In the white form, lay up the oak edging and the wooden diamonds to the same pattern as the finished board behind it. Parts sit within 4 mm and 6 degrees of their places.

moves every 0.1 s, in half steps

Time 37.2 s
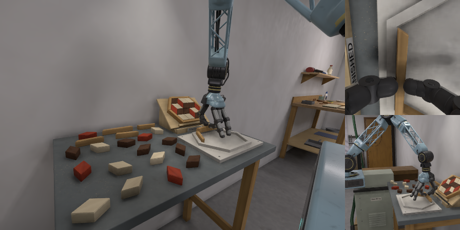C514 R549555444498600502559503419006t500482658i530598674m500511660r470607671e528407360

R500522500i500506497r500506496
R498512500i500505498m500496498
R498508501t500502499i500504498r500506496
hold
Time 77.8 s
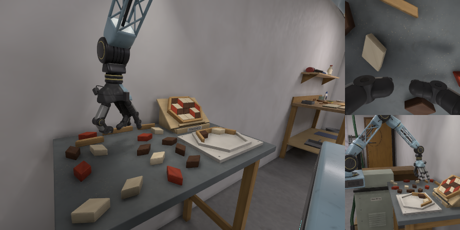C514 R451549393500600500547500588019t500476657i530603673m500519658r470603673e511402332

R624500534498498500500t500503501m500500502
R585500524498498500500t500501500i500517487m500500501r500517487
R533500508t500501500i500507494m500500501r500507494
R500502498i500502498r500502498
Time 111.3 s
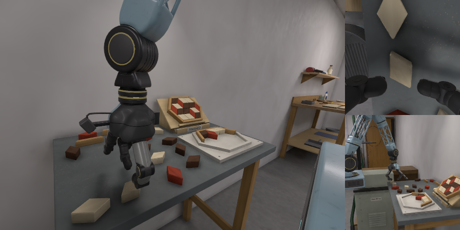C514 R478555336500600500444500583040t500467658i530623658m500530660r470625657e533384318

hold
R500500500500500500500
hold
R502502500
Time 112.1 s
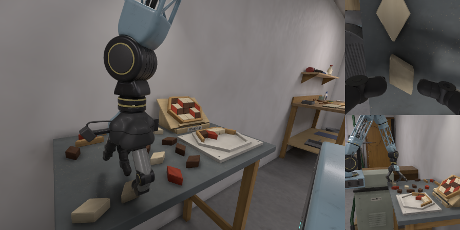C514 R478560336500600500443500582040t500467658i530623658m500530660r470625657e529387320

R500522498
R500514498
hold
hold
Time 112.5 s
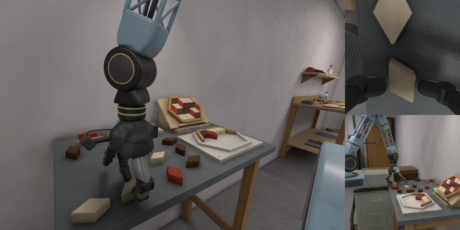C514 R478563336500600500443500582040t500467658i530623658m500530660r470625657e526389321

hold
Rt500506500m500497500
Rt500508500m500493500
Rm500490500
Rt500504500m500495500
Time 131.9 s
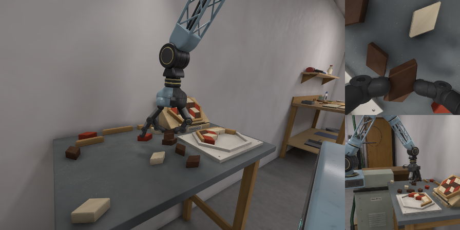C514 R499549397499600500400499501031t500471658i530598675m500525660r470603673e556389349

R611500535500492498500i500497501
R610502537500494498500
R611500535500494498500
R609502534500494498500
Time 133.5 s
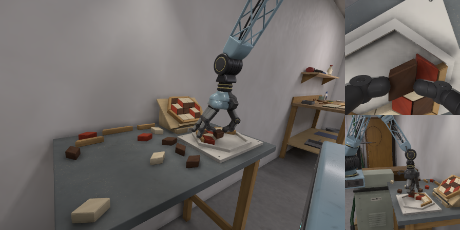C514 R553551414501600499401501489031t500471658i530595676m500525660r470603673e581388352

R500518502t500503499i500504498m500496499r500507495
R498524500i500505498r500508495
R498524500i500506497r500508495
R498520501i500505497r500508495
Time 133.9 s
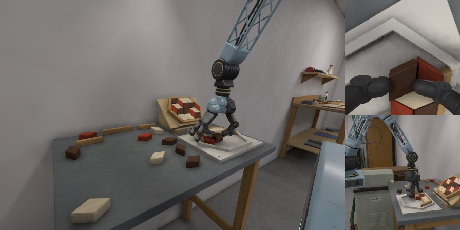C514 R552556414502600497401502490031t500472658i530600673m500525660r470609669e579391357

R498514501i500505497r500505496
R496508501i500504498
Ri500503498
Ri500502499m500497498r500498501
Ri500502499m500497499r500496502
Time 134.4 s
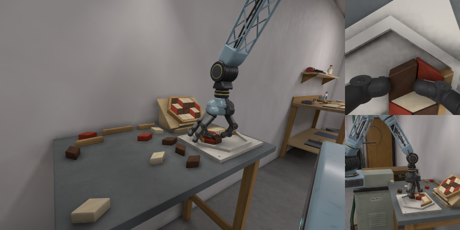C514 R552558415502600498401502490031t500471658i530605671m500525660r470613667e579392359

Rr500496502
Rt500502499m500497499
R500500500t500501500i500499500m500499500r500502499
Rt500499500m500501500
hold
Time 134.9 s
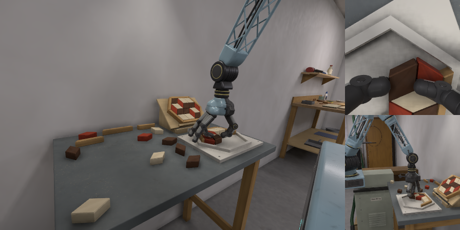C514 R552558415502600498401502490031t500471658i530606670m500526660r470611668e579392359

Rt500498500m500502500
Rt500498500m500502500
Rt500496500m500504500
R500494500m500505500
R498486500m500505500
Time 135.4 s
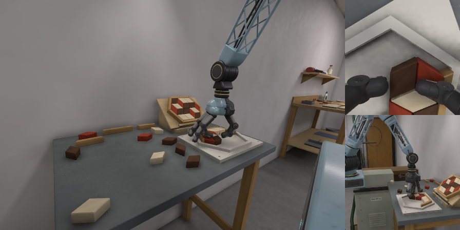C514 R552558415502600498401502490036t500469658i530606670m500528660r470611668e579391358

R489476493i500507496m500502500r500505496
R476470488500504500500i500510494r500509493
R452474476500508502500i500511493m500499500r500511492
R432484465501512502500i500511492r500509493
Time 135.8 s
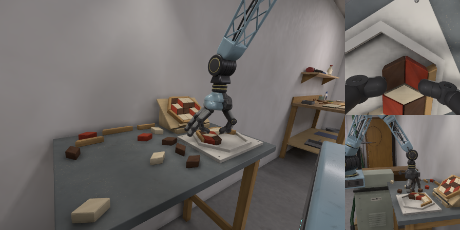C514 R546552412502600498400501493041t500467658i530615665m500531660r470619662e577388353

R415496459502516500500i500509493
R406500455502518500500i500507495r500502498
R403504452501518502500r500504496
R406508453501516502500
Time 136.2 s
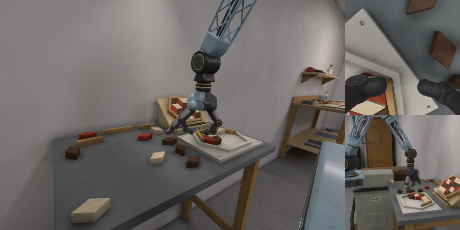C514 R526552402501600499400501506041t500467658i530625657m500531660r470621660e566387349

R421512460501514502500
R439514471501512502500i500501499
R461512480500508502500i500502498r500503497
R476508488
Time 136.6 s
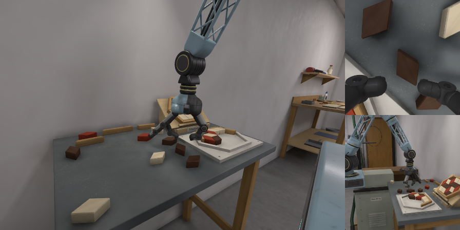C514 R513554395500600500401500515041t500467658i530623659m500531660r470622660e556388348

hold
R498500500
Rr500503497
hold
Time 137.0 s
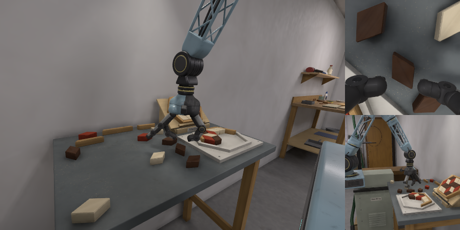C514 R511555395500600500401500515041t500467658i530623659m500531660r470621661e556389349

R500502500
R498514500r500503497
R496528501
R498532501r500503497
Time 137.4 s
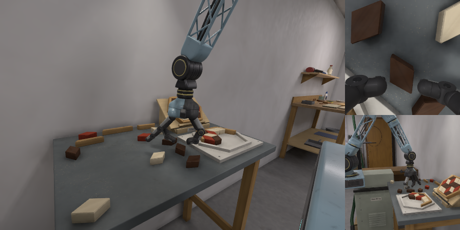C514 R511559395500600500401500515041t500467658i530623659m500531660r470619662e554390351

R500528500r500503497
R500522498r500503497
R500514500r500503497
hold
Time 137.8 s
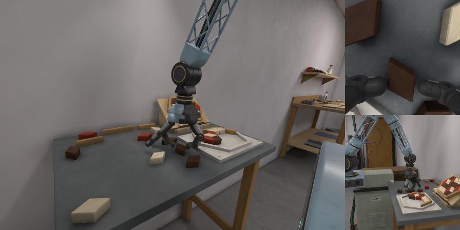C514 R511563395500600500401500515041t500467658i530623659m500531660r470616664e552393354

R500500500r500505496
hold
Rr500505496
Rt500502500i500502498m500498500r500506494
Rt500506500m500495500
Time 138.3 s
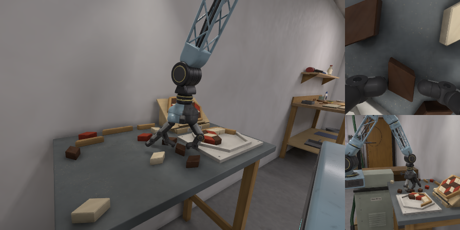C514 R511563395500600500401500515040t500467658i530623659m500530660r470621660e552393354

Rt500509500m500492500
Rt500511500m500490500r500504496
Rt500500499i500502498m500498499r500504496
Rt500501498i500498501m500495497r500501499
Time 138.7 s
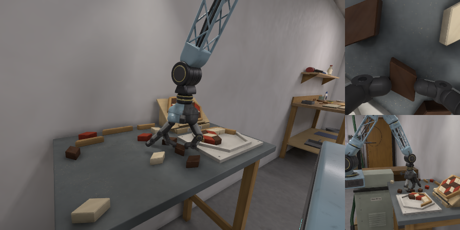C514 R511563395500600500401500515030t500473659i530622660m500526661r470620661e552393354

Rt500501497i500494505m500494496r500496503
R500492500t500504498i500492506m500493497r500494505
R502482500i500494504m500494498r500494504e514492491
R502464500i500496503r500496502e524484479
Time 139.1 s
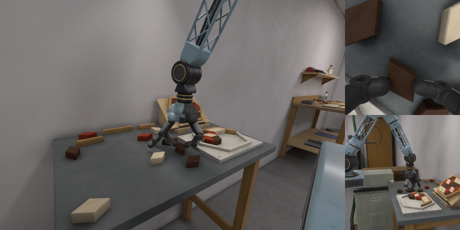C514 R511562395500600500401500515031t500471658i530612668m500525660r470612667e553392353

R507450506500504500500t500505498i500499501r500497502e528476470
R530446522500516500500r500493504e536474470
R556452542500528500500r500492505
R580470560500538500500r500495503
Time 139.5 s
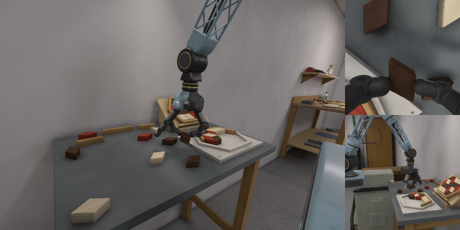C514 R515552398500600500403500523030t500472658i530608670m500525660r470606671e561387347

R594490570500544500500r500496502
R601500576500546500500
R605502579500544500500
R603502576500544500500i500499500r500497501
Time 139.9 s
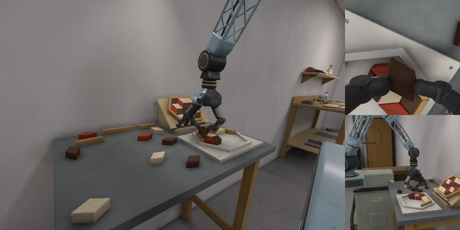C514 R535549414500600500415500553030t500472658i530608670m500525660r470601674e568388351

R599502575500544500500
R584504563500536498500i500499500r500497501
R565508546500528498500i500495503r500496502
R542506531500518498500i500493504r500497501
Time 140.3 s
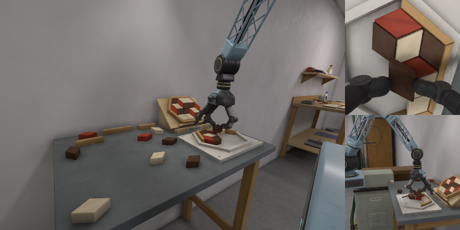C514 R557550430500600499437500577030t500472658i530606671m500525660r470597675e574391358

R526502519502512499500
R510502509
R501500502
Ri500498501
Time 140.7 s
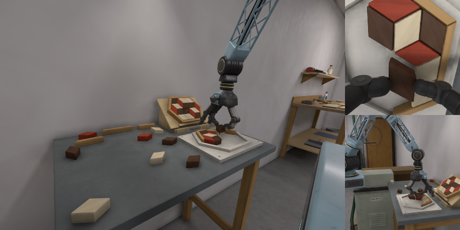C514 R560551432500600500441500581030t500472658i530600674m500525660r470594676e574392359

hold
hold
hold
R500504500500500502500t500504498i500499500m500494498
R500510500499500504500m500495498r500502499
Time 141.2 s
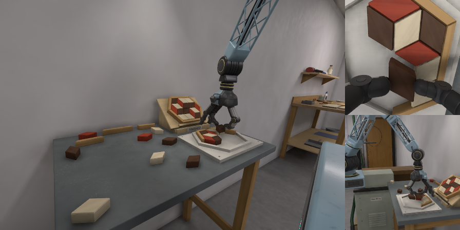C514 R560551432500600500441500581030t500472658i530598675m500525660r470594676e574392359

R500520500t500503498i500500499r500504498
R500526500t500503499i500502498m500496499r500505498
R498526500i500504498r500506497
R498520501i500505498r500506497
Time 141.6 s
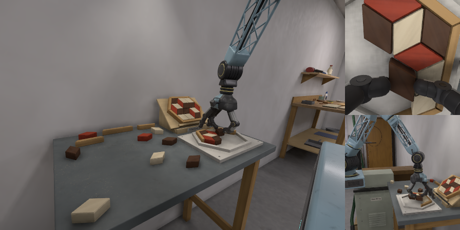C514 R560556432499600500441499581030t500472658i530599674m500525660r470599674e575395363

R496512501i500505498
R496508501i500504498r500504498
Rt500502499r500503498
hold
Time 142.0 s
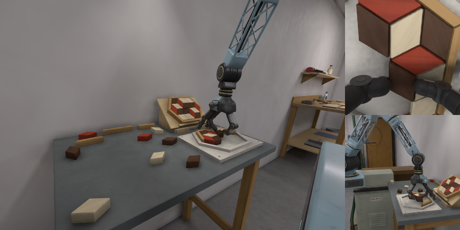C514 R559558433499600500441499581030t500472658i530605671m500525660r470604671e574396364

Ri500502499r500502499
Rr500502499
Rt500502499m500497499
Rt500501500i500499500m500499500r500499500
Rt500499500i500498501m500501500
hold
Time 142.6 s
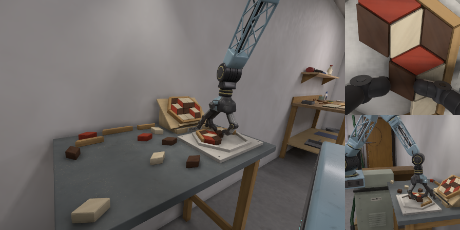C514 R559558433499600500441499581031t500471658i530605671m500525660r470606670e574396364

Rt500498500m500502500
Rm500502500
Rt500496500m500504500
R498492500m500506500
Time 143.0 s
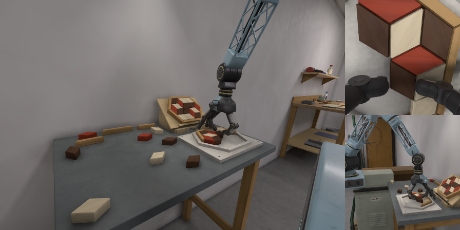C514 R559558433499600500441499581034t500470658i530605671m500527660r470605670e574396364

R496484499
R485472492500506500500i500508495m500503500r500507496
R469466482500512500500i500513491m500499500r500510494
R442474468500522500500i500515489m500499500r500511493
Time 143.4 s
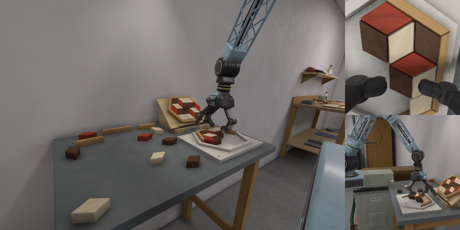C514 R554552430499600500446499584041t500467658i530614666m500531660r470613666e572393359

R420488456498532500500i500512491r500510493
R405496449498540500500i500508494r500509493
R399498443500542500500r500507494
R397498442500542500500i500501499
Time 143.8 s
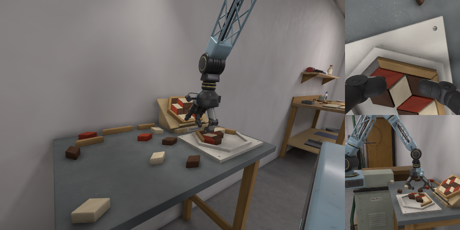C514 R534551418499600501474499596041t500467658i530624658m500531660r470623658e560390352

R396500444498544500500
R396502446498544501500i500501499
R398500447500542502500
R399500449500540500500i500503497
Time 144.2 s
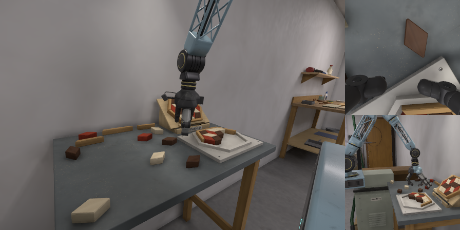C514 R511551407499600500507500600041t500467658i530623659m500531660r470624657e546390345

R394500452500540500500
R390500453498542500500
R390500453498544501500i500503497
R385500456500546502500
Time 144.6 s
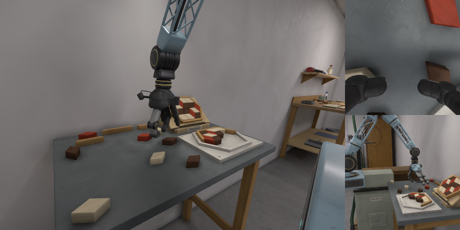C514 R490551398500600500534500594041t500467658i530622659m500531660r470624657e531392337

R383500457500546500500
R378498460500546500500
R375500462500546502500e433528470
R375500466500546502500e433532470
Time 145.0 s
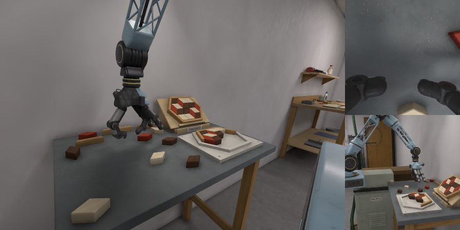C514 R461551388500600500568500573041t500467658i530622659m500531660r470624657e516397329

R376502468500548500500e430538467
R374502468500548500500e428542464
R376504468500548502500
R380506469500546502500
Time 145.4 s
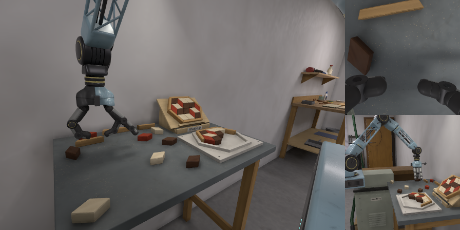C514 R437551382500600500588500547041t500467658i530622659m500531660r470624657e500406321

R399512474502538500500
R423514479502528500500
R450512486500520502500
R471508493500512502500i500504496
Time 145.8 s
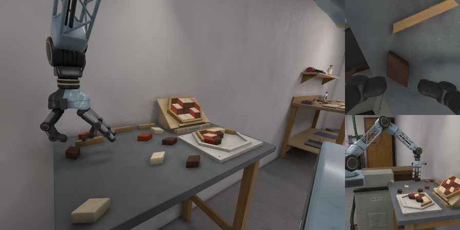C514 R418554377501600500597499524041t500467658i530622659m500531660r470624657e489416316

R486504497
R496500499
R501500502500500502500
hold
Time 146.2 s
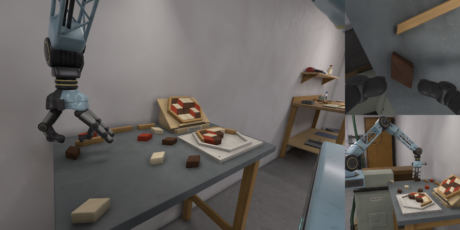C514 R417555377500600500597500523041t500467658i530622659m500531660r470624657e488417316

R500502500
R500514500
R502528500
R502534500
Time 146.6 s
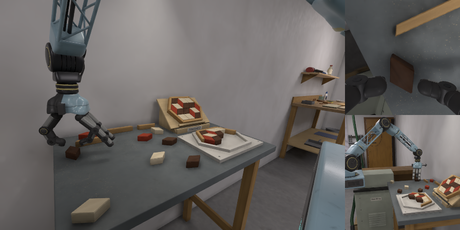C514 R417558377500600500597500523041t500467658i530622659m500531660r470624657e487418317

R500530500
R500520500
R502512500
R502506500
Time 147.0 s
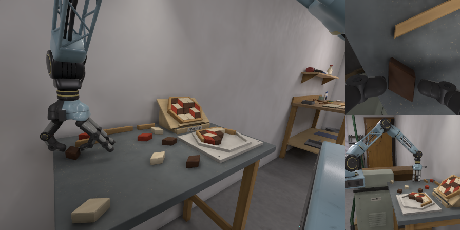C514 R417563377500600500597500523041t500467658i530622659m500531660r470624657e485420318

hold
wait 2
Rt500504500i500503498m500496500
Rt500508500m500493500
Rt500511500m500490500
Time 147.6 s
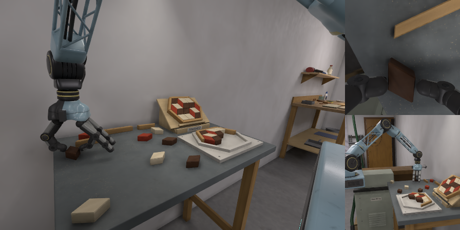C514 R417563377500600500597500523035t500470658i530623658m500528660r470624657e485421318

Rt500500499m500499500
Rt500500498i500497502m500497498r500497503
Rt500502497i500493506m500494496r500494505
R500496500i500492506r500493506
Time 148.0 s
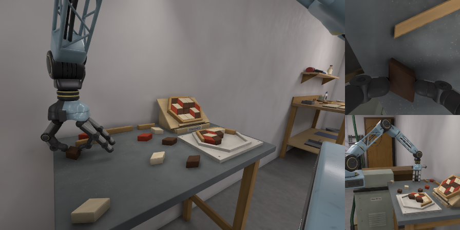C514 R417563377500600500597500523031t500471658i530621659m500525660r470622659e485421318

R500488500t500504499i500492506m500494498r500492506
R502474500i500492506r500492506
R502458500i500492505r500492506
R518448504500506500500t500505498i500492505r500492505
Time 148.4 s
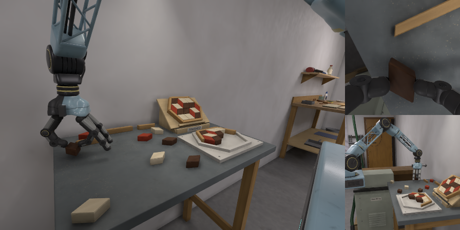C514 R417558377500600500597500523031t500471658i530611667m500525660r470612667e487418317

R544444515500514500500i500492505r500492505
R577458523500520500500i500492505r500492505
R600478530500524500500i500492504r500492505
R613494535500526500500i500492504m500493498r500492504
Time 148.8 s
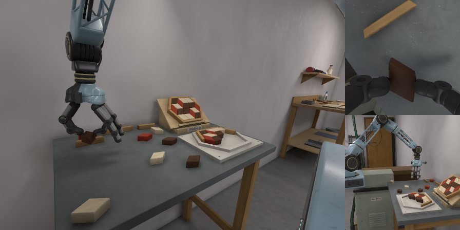C514 R432549381499600500600501510030t500472658i530602673m500525660r470603673e496408316

R617500536499526498500i500493504r500494503
R617500536499526498500
R615500536500526498500r500496501
R617498536500526498500
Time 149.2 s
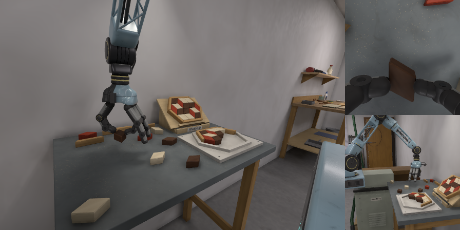C514 R458549389500600500599500489030t500472658i530595676m500525660r470596676e506401319

R615498534500526500500
R617500536500526500500
R617500536499526498500
R615500536499526498500
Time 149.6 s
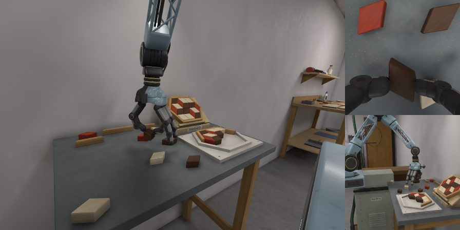C514 R483549397499600500595501470030t500472658i530595677m500525660r470594676e515396323

R615500536500528498500
R617500534500528498500
R617500534500526498500
R615500536500526500500
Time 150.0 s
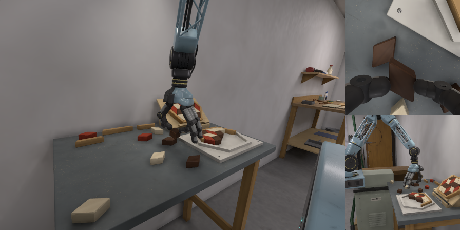C514 R509549405500600500587500451030t500472658i530595677m500525660r470594676e523393329

R615500536500526500500
R617500536499526498500
R617502536499526498500
R615502536500526498500
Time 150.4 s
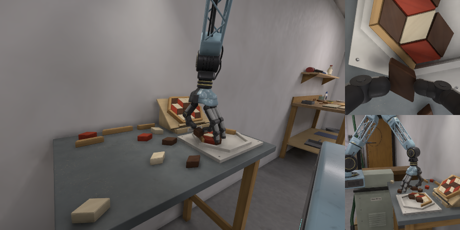C514 R534549412499600499576500435030t500472658i530595677m500525660r470594676e530392337

R617502536500526498500
R604504531500524500500
R584506526500520500500
R561504519500514498500
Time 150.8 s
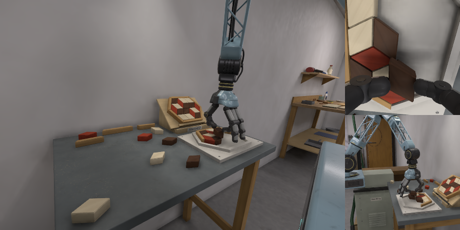C514 R556550419499600499563500422030t500472658i530595677m500525660r470594676e536394346

R538504511500508498500e513504515
R519502505500506498500e510500509
R508500502e503500503
Re498500500
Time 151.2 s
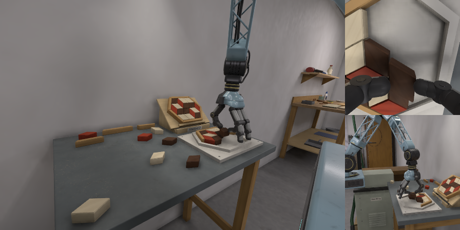C514 R562551421500600499559500419030t500472658i530595677m500525660r470594676e538394348

hold
hold
R502504500t500504499m500494497r500501500
R501508502t500503499i500502499r500502500
